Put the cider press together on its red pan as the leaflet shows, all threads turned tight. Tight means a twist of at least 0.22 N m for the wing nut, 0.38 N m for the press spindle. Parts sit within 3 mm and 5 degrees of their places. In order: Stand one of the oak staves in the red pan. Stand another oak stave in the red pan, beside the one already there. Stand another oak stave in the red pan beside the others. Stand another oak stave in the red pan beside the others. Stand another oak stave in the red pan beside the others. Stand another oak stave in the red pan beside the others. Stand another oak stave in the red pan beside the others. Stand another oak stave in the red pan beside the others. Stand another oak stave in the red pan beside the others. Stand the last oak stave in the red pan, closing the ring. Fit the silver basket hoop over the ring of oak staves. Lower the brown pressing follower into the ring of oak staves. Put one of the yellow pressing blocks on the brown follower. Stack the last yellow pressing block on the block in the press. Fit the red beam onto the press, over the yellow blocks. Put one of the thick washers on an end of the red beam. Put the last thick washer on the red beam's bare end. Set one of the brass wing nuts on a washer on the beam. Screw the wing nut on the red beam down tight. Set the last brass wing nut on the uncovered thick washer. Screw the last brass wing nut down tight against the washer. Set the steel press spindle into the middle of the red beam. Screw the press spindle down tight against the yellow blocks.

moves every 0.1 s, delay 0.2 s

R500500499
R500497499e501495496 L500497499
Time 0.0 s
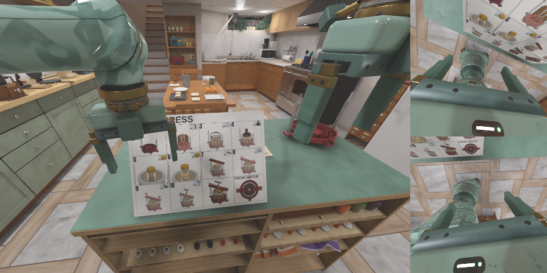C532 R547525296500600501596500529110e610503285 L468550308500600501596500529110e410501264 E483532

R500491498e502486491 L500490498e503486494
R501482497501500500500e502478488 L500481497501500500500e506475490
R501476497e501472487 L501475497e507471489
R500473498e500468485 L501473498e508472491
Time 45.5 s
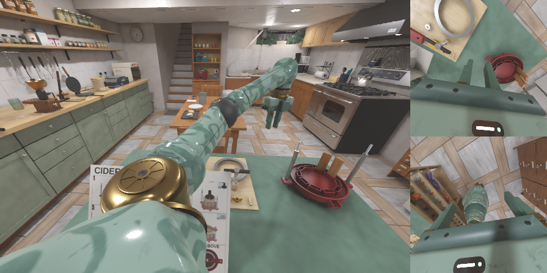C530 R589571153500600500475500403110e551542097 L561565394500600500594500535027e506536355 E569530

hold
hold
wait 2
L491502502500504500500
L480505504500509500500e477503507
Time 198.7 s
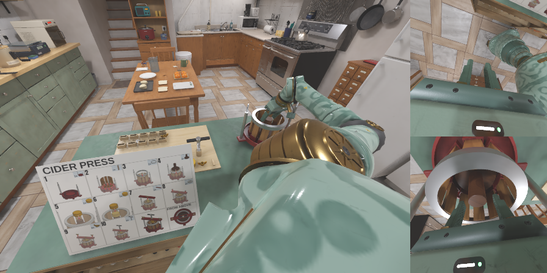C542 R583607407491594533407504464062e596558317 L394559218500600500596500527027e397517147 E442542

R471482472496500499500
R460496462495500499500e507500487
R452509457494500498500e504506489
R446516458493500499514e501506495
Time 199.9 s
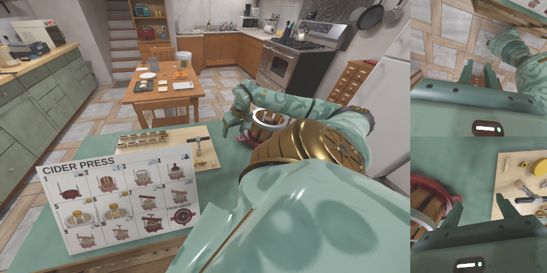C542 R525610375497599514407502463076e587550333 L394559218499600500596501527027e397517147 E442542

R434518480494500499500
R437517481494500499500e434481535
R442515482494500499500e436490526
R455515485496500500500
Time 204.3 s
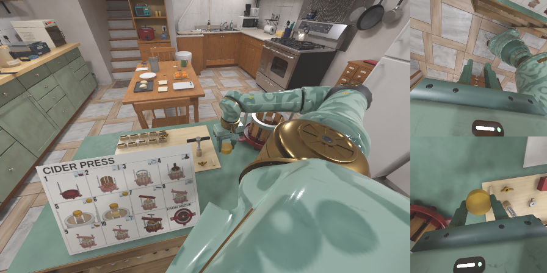C542 R529613362499600500404499473050e592544329 L394560218500600500596500527027e397517147 E442542

R551479542500504499500e509493488
R549478544500504499500e504492495
R549479544501505500500e499491502
R550479544501505500500e497490505
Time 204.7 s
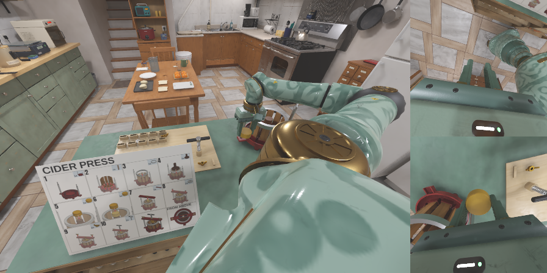C542 R550603378499600499402499478050e597541323 L394559218500600500596500527027e397517147 E442542

R550479544501504499500e492490512
R550479545501504499500e487490518
R548485543501504499500e483493521
R540503535501504499500e482499521
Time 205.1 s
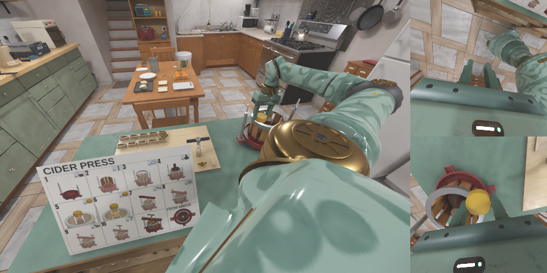C542 R573594398499600499401499486050e593537327 L394559218500600500596500527027e397517147 E442542

R529522526e483505518
R517527515502501499500e490509511
R506522506502501499500
R502512501
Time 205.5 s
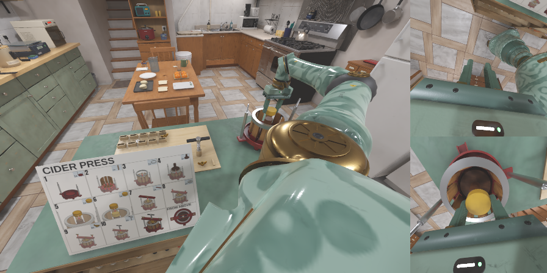C542 R583601406499600499401499488050e587538335 L394559218500600500596500527027e397517146 E442542

hold
hold
R500500500
hold
hold
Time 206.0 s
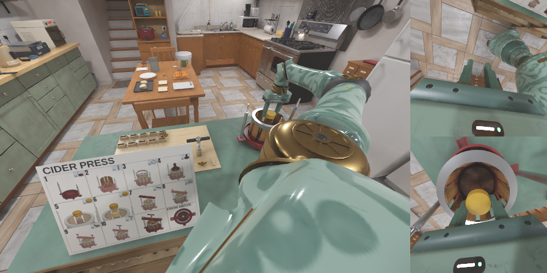C542 R584604406500600500401500489050e587539335 L394559218500600500596500527027e397517147 E442542

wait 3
R501503499499500499500
R502506499499500498500
R502507500
R501506500
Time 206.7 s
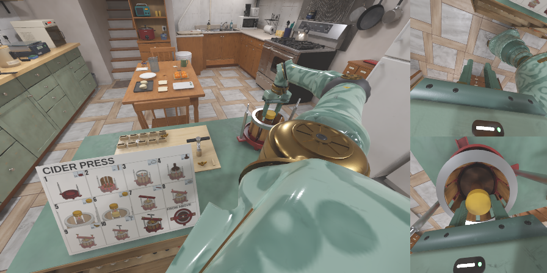C542 R584605406501600499401501489050e586539335 L394559218500600500596500527027e397517147 E442542

hold
hold
hold
hold
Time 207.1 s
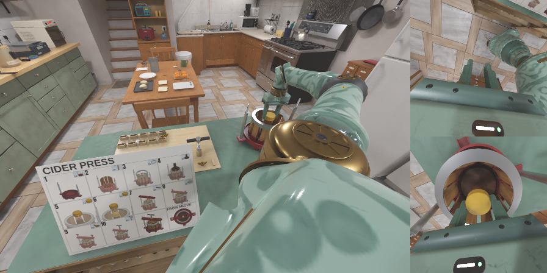C542 R584607406502600499401502489050e586540336 L394559218500600500596500527027e397517147 E442542

R500501499
R500502499
R500502500
R500499500
hold
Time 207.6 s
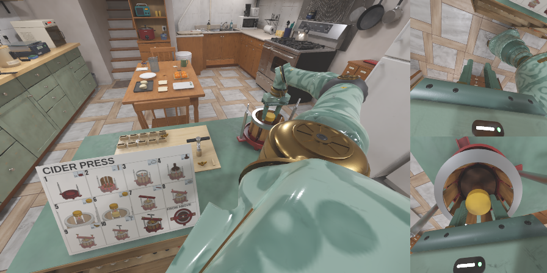C542 R584607406502600499401502489050e586540336 L394559218500600500596500527027e397517147 E442542

hold
hold
hold
hold
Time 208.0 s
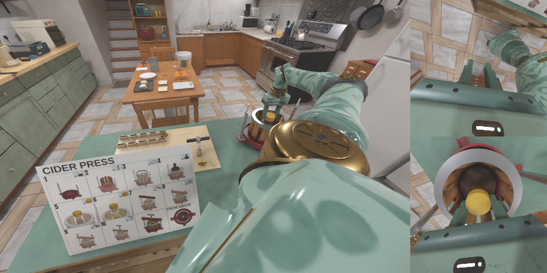C542 R584607406502600499401502489050e586540336 L394559218500600500596500527027e397517147 E442542

R500500500500500500522
hold
hold
hold
R500499500
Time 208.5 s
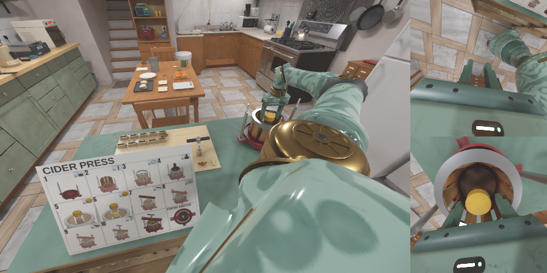C542 R584607406502600499401502489072e586540336 L394559218500600500596500527027e397517147 E442542

R500491500
R499482500
R490473501
R476470504
R457482508
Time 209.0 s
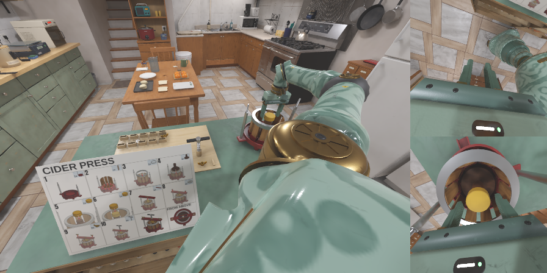C542 R584602407502600499401502489072e586538335 L394559218500600500596500527027e397517147 E442542

R442500511
R433511512499499500500
R432513511
R432512507
